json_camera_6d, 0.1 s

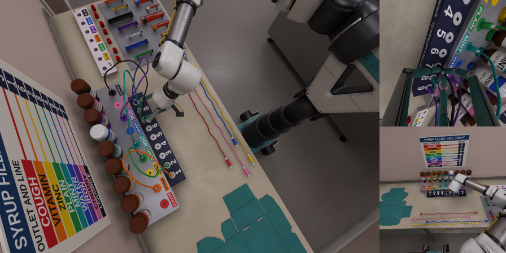R -191 -37 736, -61 39 69, -72 8 -69, 6, tips 0 -12 197, 3 6 199, -6 7 199. Base. Camera 784, 7 -26 -96
{"arm": {"position": [-0.191, -0.037, 0.736], "rotation": [0.329, 0.916, -0.230, -0.718, 0.085, -0.691], "gripper": 0.006, "thumb": [0.000, -0.012, 0.197], "index": [0.003, 0.006, 0.199], "middle": [-0.006, 0.007, 0.199]}, "base": [0.000, 0.000, 0.000]}

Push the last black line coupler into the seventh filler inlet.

{"arm": {"position": [-0.186, -0.037, 0.749], "rotation": [0.327, 0.917, -0.226, -0.726, 0.091, -0.682], "gripper": 0.024, "thumb": [0.000, 0.006, 0.191], "index": [-0.022, -0.013, 0.185], "middle": [0.020, -0.011, 0.185]}, "base": [0.000, 0.000, 0.000]}
